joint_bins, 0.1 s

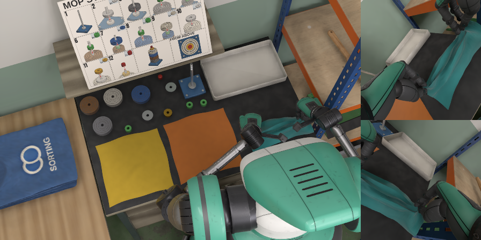R joints -5 31 -10 122 21 -69 13, 417 -211 94, 1 -1 -100, 98 21 1, 0, tips 11 46 121, 22 51 126, 4 58 125, -13 48 122, -28 49 109. L joints 19 17 -55 111 -1 -79 46, 388 -30 78, -1 0 -100, -97 24 1, 0, tips 15 -36 125, 21 -51 126, 4 -49 126, -13 -47 122, -28 -49 109. Torso joints 358. Base. Camera -261 254 1709, 41 -1 -91, -12 -99 -4

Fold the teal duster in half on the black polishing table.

129 128 129 130 129 125 128 0 128 128 128 128 128 128 128 128 128 128 128 128 128 128 128 129 128 129 131 129 124 127 0 128 128 128 128 128 128 128 128 128 128 128 128 128 128 128 128 128 128 128
